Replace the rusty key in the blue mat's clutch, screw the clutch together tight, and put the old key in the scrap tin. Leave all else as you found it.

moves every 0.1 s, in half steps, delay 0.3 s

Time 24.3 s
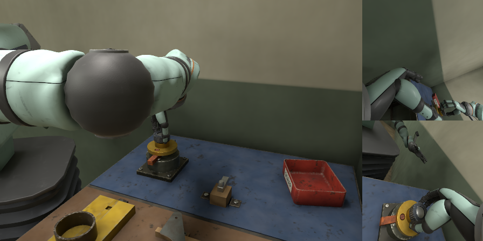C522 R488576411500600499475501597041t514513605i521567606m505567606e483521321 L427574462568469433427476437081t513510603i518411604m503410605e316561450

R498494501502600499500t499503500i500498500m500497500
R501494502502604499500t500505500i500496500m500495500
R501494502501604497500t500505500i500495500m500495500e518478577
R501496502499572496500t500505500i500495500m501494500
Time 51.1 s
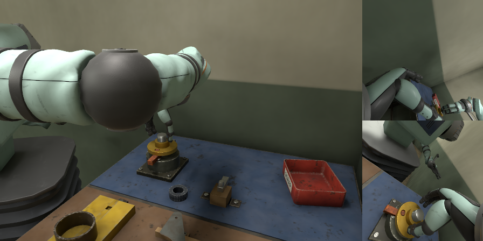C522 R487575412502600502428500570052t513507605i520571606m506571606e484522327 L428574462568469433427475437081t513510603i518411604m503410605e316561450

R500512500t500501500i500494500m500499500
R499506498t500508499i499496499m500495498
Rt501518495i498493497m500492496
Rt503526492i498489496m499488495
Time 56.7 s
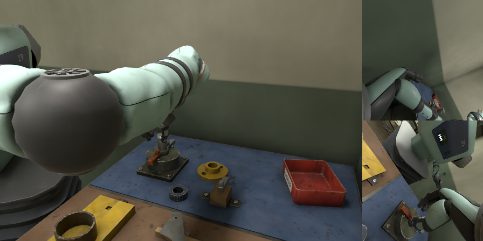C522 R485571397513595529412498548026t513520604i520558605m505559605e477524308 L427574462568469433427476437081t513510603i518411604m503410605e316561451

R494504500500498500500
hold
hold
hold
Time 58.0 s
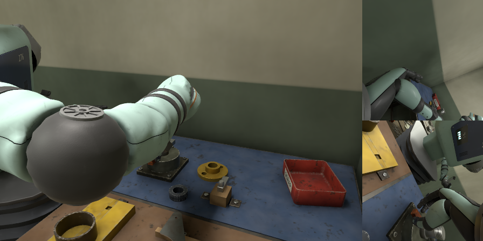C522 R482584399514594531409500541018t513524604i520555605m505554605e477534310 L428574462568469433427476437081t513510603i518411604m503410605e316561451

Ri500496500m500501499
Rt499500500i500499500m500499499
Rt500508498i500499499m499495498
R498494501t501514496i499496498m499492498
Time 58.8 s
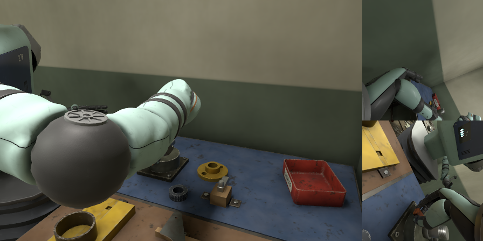C522 R482586399514594531409500541010t513527604i520550605m505550605e477535310 L427574462568469433427476437081t513510603i518411604m503410605e316561451

R512452498500506500500i498493498
R526452495503512501500
R544470492505522502500e493480488
R558488489505532502500
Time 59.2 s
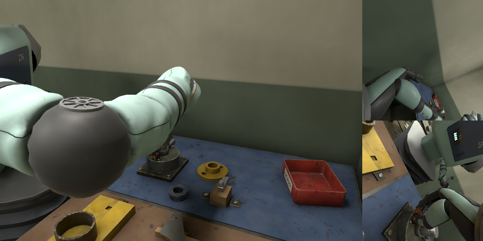C522 R482579399514594531409500542009t513528604i520549605m506550605e477531310 L427574462568469433427476437081t513510603i518411604m503410605e316561450

R564498489505536502500
R566500488505536502500
R566500488504536500500
R567500490506536500500
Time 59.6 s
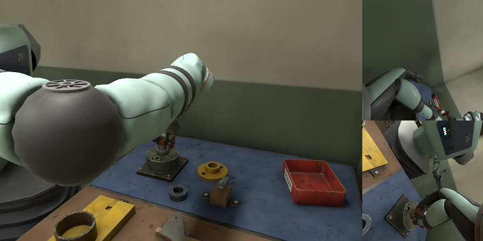C522 R492573398518593531417497556009t513528604i519550605m506549605e476527307 L427574462568469433427476437081t513510603i518411604m503410605e316561451

R567500490506536500500
R566500488505536502500
R566500488507536502500
R569500489506536500500t500515495m499491496e501500502
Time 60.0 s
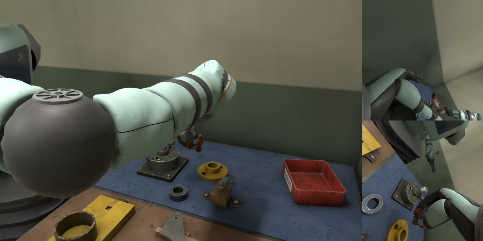C522 R507574395524593529435493576009t513528604i519550605m506549605e475528305 L427574462568469433427476437081t513510603i518411604m503410605e316561450

R569500489504536500500e505496509
R567500490504536500500e506500511
R565500491506536500500e509504514
R567500492506536500500e508502514
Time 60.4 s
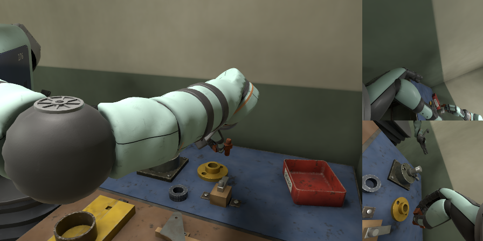C522 R523574392530592526458488590009t513528604i519550605m506549605e475529306 L427574462568469433427476437081t513510603i518411604m503410605e316561450

R567500492505536502500
R567500490505536502500
R567500490506536500500
R567498490506536500500
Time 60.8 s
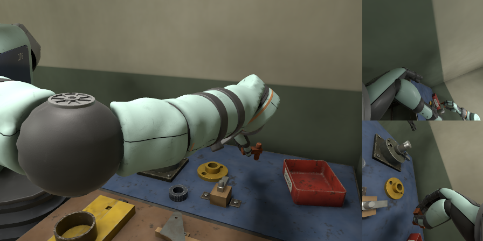C522 R538575389535591521484484597009t513527604i519549605m505549605e476530309 L427574462568469433427476437081t513510603i518411604m503410605e316561450

R567498492504536500500
R567500492504536500500
R561498492504532500500
R551498494504528500500e513494536
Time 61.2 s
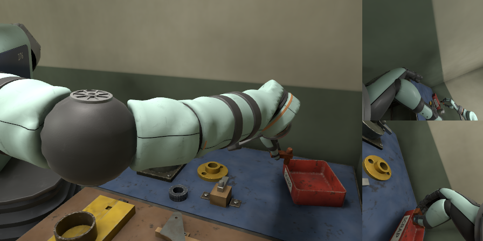C522 R554576386538591515511479597009t513527604i519549605m505549605e479530314 L427574462568469433427476437081t513510603i518411604m503410605e316561450

R535498497502520499500e511492528
R521496499502512499500
R510496498
R502496499499504498500
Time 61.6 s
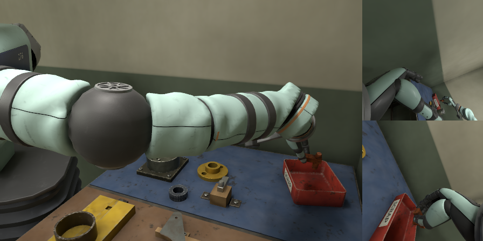C522 R567577384539592509534476591009t513527604i519549605m505549605e482530322 L428574462568469433427476437081t513510603i518411604m503410605e316561450

hold
hold
hold
hold
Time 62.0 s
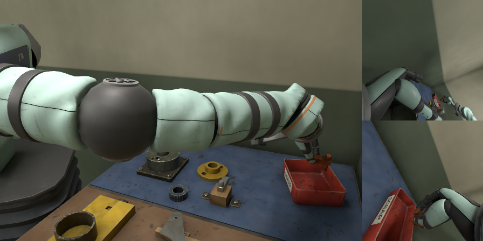C522 R571577383540591507540476588009t513527604i519549605m505549605e483530324 L427574462568469433427476437081t513510603i518411604m503410605e316561450

hold
R497496503
hold
Rt499515495i500494498m499491495
hold
R498496501
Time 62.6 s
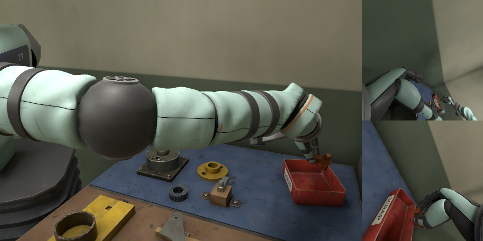C522 R571577384540591507540476588009t513527604i519549605m505549605e483530324 L427574462568469433427476437081t513510603i518411604m503410605e316561450

hold
R498502501
R496514501
R496528500
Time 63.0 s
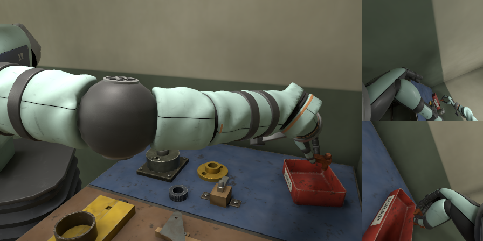C522 R571577384540591507540476588009t512527604i520549605m504549605e483530324 L427574462568469433427476437081t513510603i518411604m503410605e316561450

R497540499
R497542499
R496534501
R498522501500500500500t500508498i499497499m500495498
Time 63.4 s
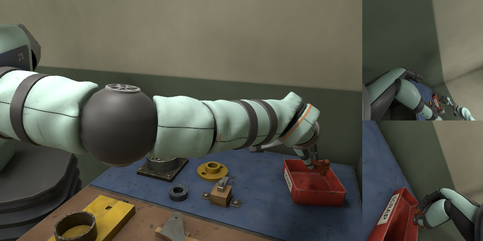C522 R571582384540591507540476588009t512527604i520549605m504549605e483532325 L427574462568469433427476437081t513510603i518411604m503410605e316561450

R496514501t500501500i500499500m500499500
R496508500t500499500i500501500m500501500
R497504499t500499500i500502500m500502500
Rt500498500i500503500m500502500
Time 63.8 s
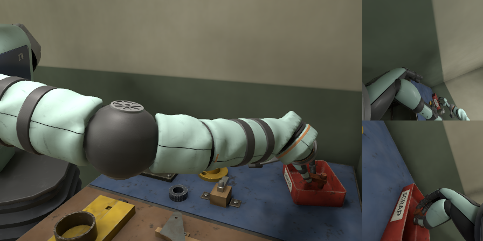C522 R571590384540592507540476588010t512527604i520549605m504549605e483538327 L428574462568469433427476437081t513510603i518411604m503410605e316561450

Rt500498500i500503500m500503500
Rt500492500i500509500m500509500
Rt501494500
Rm501507500
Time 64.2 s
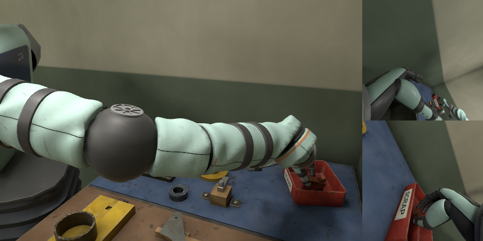C522 R570591384540591507540476588014t512524605i520552605m504551605e483539327 L427574462568469433427476437081t513510603i518411604m503410605e316561450

Ri500503500
R498496501
hold
R498488501
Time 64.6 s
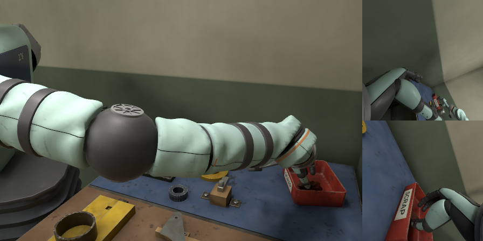C522 R570591384540591507540476588029t513518605i520560605m505560605e483539327 L427574462568469433427476437081t513510603i518411604m503410605e316561450

R496472501
R494460500503508501500t500503500m500499500
R487458499510524503500t500508499i500498500m500497499e503434473
R480464499514532503500t500502500i500499500m500498500e502414478
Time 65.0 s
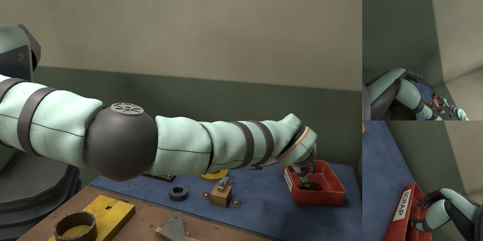C522 R571589384540591507540476588030t513518605i520560605m505561605e483539327 L428574462568469433427476437081t513510603i518411604m503410605e316561450

R479476495512528504500i500498500e502418493
R480484497511522507500e501436504
R478490500511520507500t500498500e494482485
R478488500510522505500e490522467
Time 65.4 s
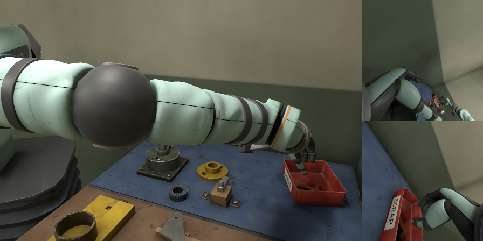C522 R568582384540592507555471578024t513522604i520559605m505559605e483526323 L427574462568469433427476437081t513510603i518411604m503410605e316561450

R473486495510528505500e484542457
R454486492515542507500e479552450
R438486489520552507500
R430488490522556507500
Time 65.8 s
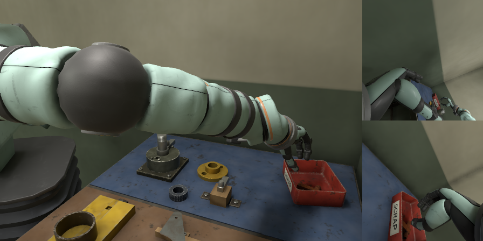C522 R564580384537593507568467566026t513520604i520558605m505559605e482520319 L428574462568469433427476437081t513510603i518411604m503410605e316561450

R422494491522556507500
R415500491521556509500
R412502488521556509500
R410502489521556509500e496524501
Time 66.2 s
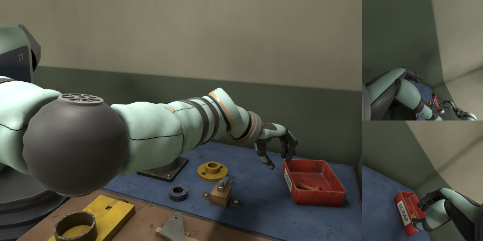C522 R550578381535593507589464530026t513520604i520558605m505559605e477530309 L427574462568469433427476437081t513510603i518411604m503410605e316561450

R413502490519554510500e500524511
R422504491516548509500e502526516
R436504494512540508500
R454504496507528508500
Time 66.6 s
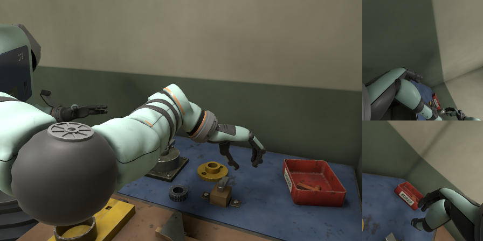C522 R531578379533594509594468485026t513520604i520558605m505559605e474536306 L427574462568469433427476437081t513510603i518411604m503410605e316561451

R471502498505516507500
R485502501
R494500500501502502500
hold
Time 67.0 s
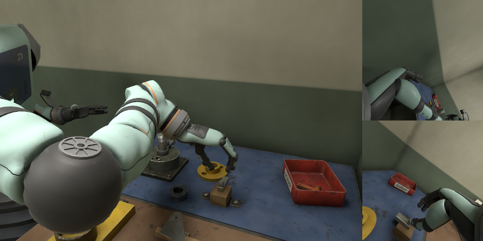C522 R519578377532594509588475459026t513520604i520558605m505559605e474541309 L427574462568469433427476437081t513510603i518411604m503410605e316561451

hold
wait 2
R501500502497500503500
R503504503497500510500
R506508504497500514500
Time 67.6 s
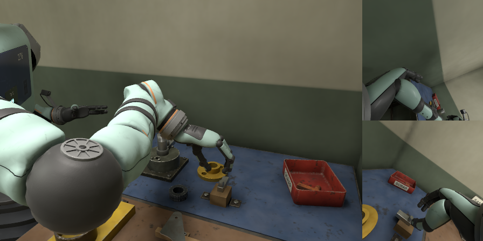C522 R518579377530595509587476457026t513520604i520558605m505559605e475542309 L427574462568469433427476437081t513510603i518411604m503410605e316561451

R508512504494502519500
R510516505492502524500
R511518507491500527500
R508516505494500524500
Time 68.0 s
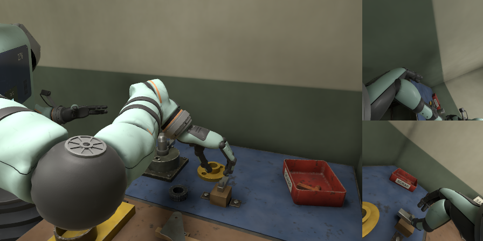C522 R519581378524597507589481458026t513520604i520558605m505559605e475542311 L427574462568469433427476437081t513510603i518411604m503410605e316561451

R506512504496500518500t500503500i500498500m500497500
R504512500495500510500t500505500i500496500m500495500
R502514499498500505500m500495500
R500514500t500504500i500496500m500495500
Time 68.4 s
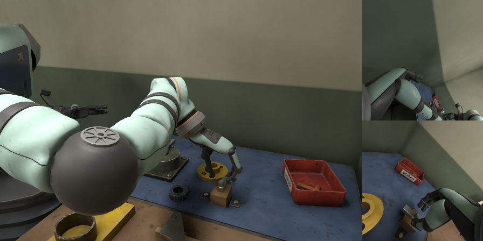C522 R521585379506600502590496457026t513520604i520558605m505559605e478541316 L428574462568469433427475437081t513510603i518411604m503410605e316561451

R498512501t500504500i500496500m500495500
R498508501t500504500i500496500m500495500
Rt500504500i500496500m500495500
R497500499t500499500i500496500m500500499
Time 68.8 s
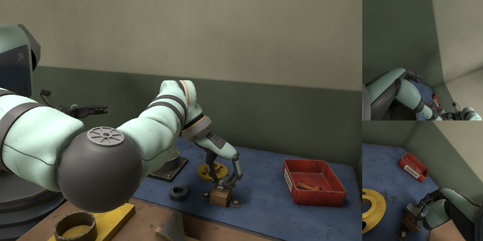C522 R522589379500600500590500457017t513525604i520554605m505553605e478543317 L427574462568469433427476437081t513510603i518411604m503410605e316561450

Rt500503499i500499500m500498499
R498498501t501510497i499497499m500495498
Rt501517494i498494497m500491496
R498494501t502518494i498492497m499491496
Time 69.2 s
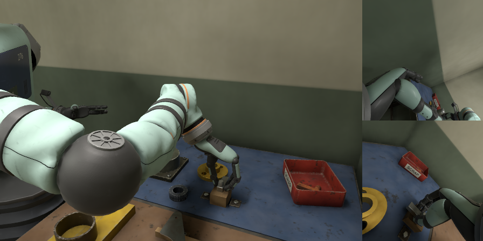C522 R522590379500600500590500457011t513526605i520551605m505550606e478543318 L427574462568469433427476437081t513510603i518411604m503410605e316561450

R498484501m499491496
R497472499
R497466499500496500500
R498464501500488500500t501516494
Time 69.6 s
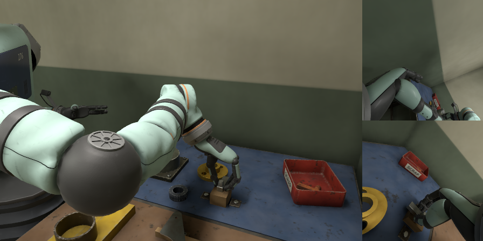C522 R522590379500600500591500457009t513528604i519550605m506550605e478544318 L427574462568469433427476437081t513510603i518411604m503410605e316561450

R493462505500474500500
R488460507500460500500
R484466508500450500500
R479472512500444500500
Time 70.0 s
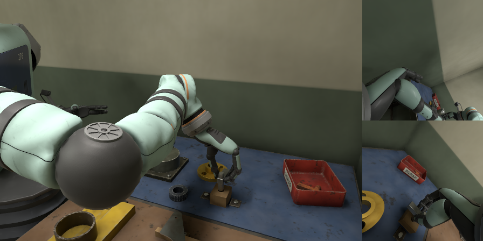C522 R522584379500600500592500461009t513529604i519550605m505550605e478540316 L427574462568469433427476437081t513510603i518411604m503410605e316561450

R474478516500440500500
R470480518500440500500
R470480518500440500500
R470480518500440500500
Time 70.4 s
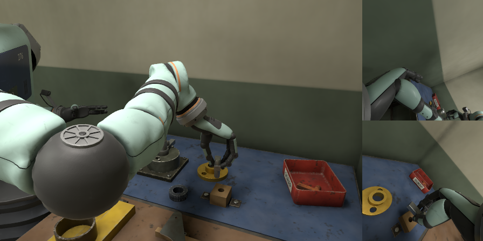C522 R519577381500600500600500496009t513529604i519551605m505550605e476539310 L427574462568469433427476437081t513510603i518411604m503410605e316561450

R468482518501440502500
R468482518501440502500
R468484518503440501500
R468484518501440502500
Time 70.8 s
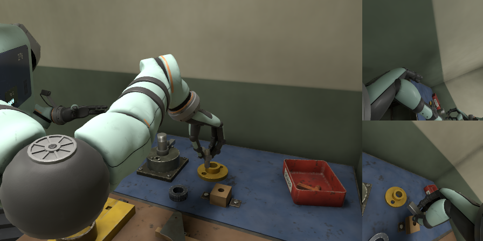C522 R513574385501600499591500541009t513529604i519551605m505550605e472538304 L427574462568469433427476437081t513510603i518411604m503410605e316561451

R470486518500440500500
R470488518500440500500
R468490516501440502500
R468490516501440502500
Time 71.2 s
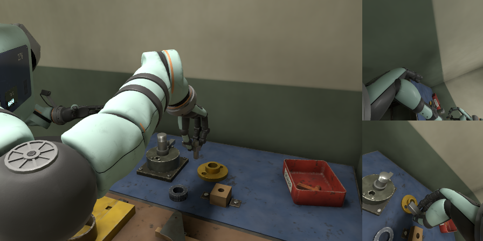C522 R506571389500600500563500577009t513529604i519551605m505550605e470538301 L427574462568469433427476437081t513510603i518411604m503410605e316561451

R468492516500438500500
R468492516500438500500
R468494516500440500500e515516529
R467496515500440500500t500516494
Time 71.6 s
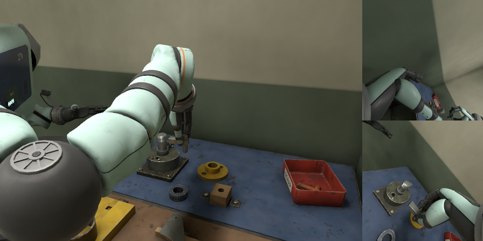C522 R500569393500600500523500597009t513529604i519551605m505550605e471539303 L427574462568469433427476437081t513510603i518411604m503410605e316561451

R467496515500440500500
R469496514500440500500
R469500514500440500500
R471502513500442500500
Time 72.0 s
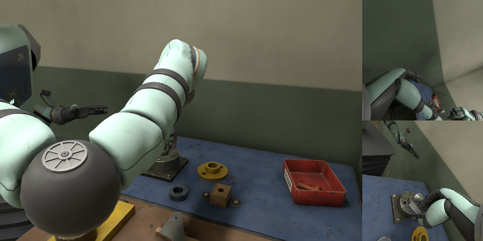C522 R493569396500600500476500597009t513529604i519551605m505550605e475541309 L428574462568469433427476437081t513510603i518411604m503410605e316561451

R477504513500444500500
R482508513500446500500
R485520516500454500500
R488532519499464498500
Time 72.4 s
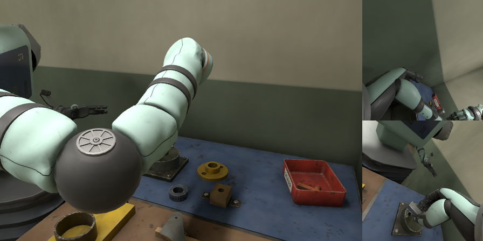C522 R487569399500600500436499577009t513529604i519550605m505550605e479542318 L427574462568469433427476437081t513510603i518411604m503410605e316561450

R495532515499474498500
R499524509500482500500
R500512504500490500500
hold
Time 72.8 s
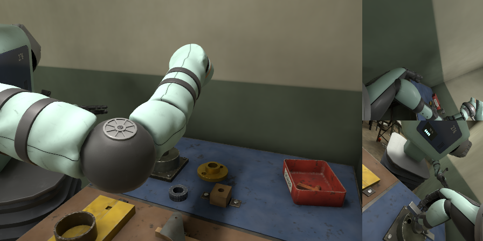C522 R484574403500600500413500549009t513529604i519550605m505550605e482543327 L427574462568469433427476437081t513510603i518411604m503410605e316561450

hold
hold
hold
R498498501
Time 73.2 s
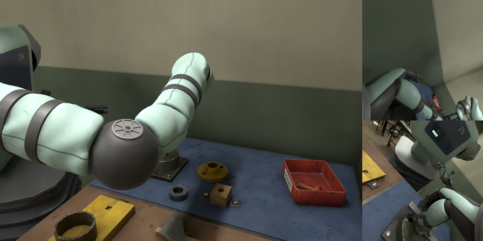C522 R484578404500600500409500541009t513529604i519550605m505550605e482545331 L427574462568469433427476437081t513510603i518411604m503410605e316561450

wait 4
R499496498
R499498496
hold
hold
hold
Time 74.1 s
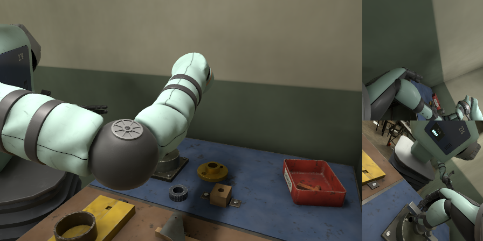C522 R484578404500600500409500541009t513529604i519550605m505550605e482545331 L427574462568469433427476437081t513510603i518411604m503410605e316561450

R499498498498496501500
R499502496499490503500
R499504498501490504500
R497506499501496502500
R497506499
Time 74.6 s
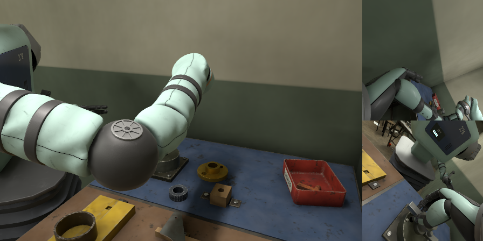C522 R484578404500600500409500540009t513529604i519550605m505550605e482545331 L427574462568469433427476437081t513510603i518411604m503410605e316561450

R497506499
R497506499
R497508499
R498508501
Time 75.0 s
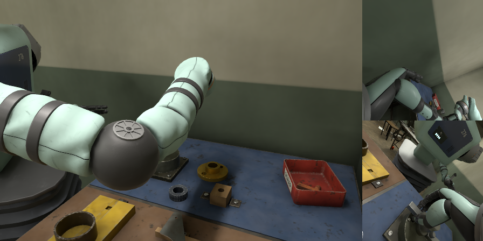C522 R484580404498600500407498537009t513529604i519550605m505550605e482546332 L427574462568469433427476437081t513510603i518411604m503410605e316561450

R498506501
R497506499
R499506498
R499504498t500508498i500496499m500495499
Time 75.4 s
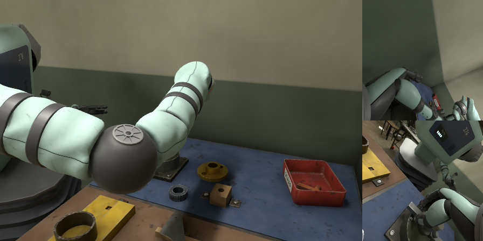C522 R484583404498600500407498537009t513529604i519550605m505550605e481547332 L427574462568469433427476437081t513510603i518411604m503410605e316561450

R497502499t501500500i500499500m500499500
Rt500499500i500501500m500501500
Rt500499500i500502500m500502500
Rt500499500i500503500
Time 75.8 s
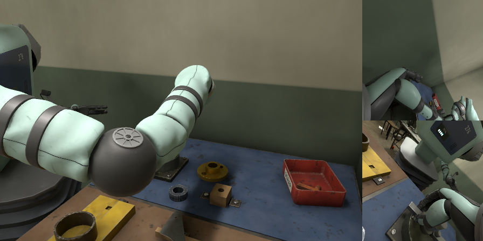C522 R484584404498600500407498537009t512529604i519551605m505550606e481548332 L427574462568469433427476437081t513510603i518411604m503410605e316561450

Rt500498500i500503500m500503500
Rt500493500i500506500m500507499
hold
hold
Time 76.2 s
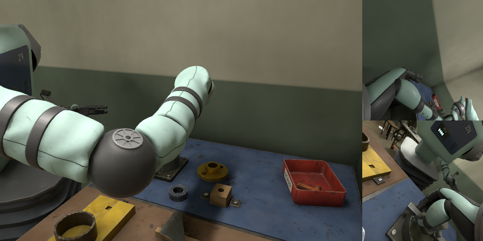C522 R484585404498600500407498537013t513526605i520553605m505552606e481549332 L427574462568469433427476437081t513510603i518411604m503410605e316561450

hold
hold
hold
hold
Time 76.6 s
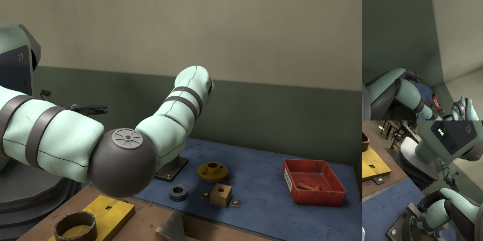C522 R484585404498600500407498537025t512520605i520558605m505558605e481549332 L427574462568469433427476437081t513510603i518411604m503410605e316561450

hold
R497482499
R499468498t500498500i500503500m500502500
R502464499501508497500t500492500i500508500m500508500
R506464500502516495500t500487500i500513500m500513500
R510466498505524492500i500511500
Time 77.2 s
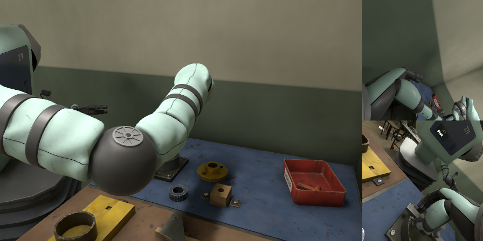C522 R484582404498600500407498537027t512520605i520559605m505559605e481548332 L427574462568469433427476437081t513510603i518411604m503410605e316561450

R515468499507530491500e493500475
R524474495507532491500e491504476
R533480496507532491500
R535486497510532492500
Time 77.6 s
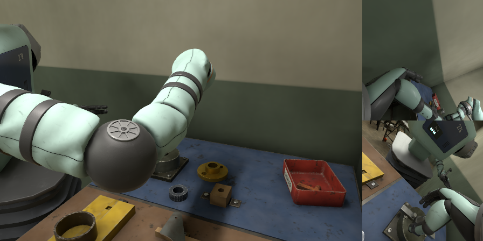C522 R486575404503600503413501549050t512508605i520571606m505571605e482544328 L427574462568469433427476437081t513510603i518411604m503410605e316561450

R538490499510532492500
R542496499510530492500
R545496496512530491500
R544500496512532491500
